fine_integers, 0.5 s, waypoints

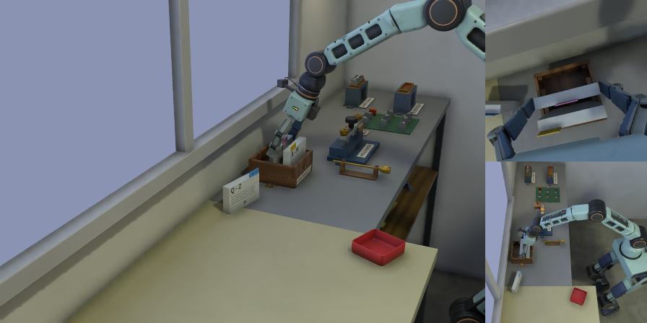R 703 -232 887, 38 -11 -92, -27 -96 0, 138. Base. Camera 513 1439 1551, 16 -91 -39, -98 -17 0
70264,-23226,88675,29963,-4095,6110,13800,0,0,0

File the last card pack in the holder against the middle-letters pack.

71024,-21314,95500,29889,-4345,6119,13800,2,3,0
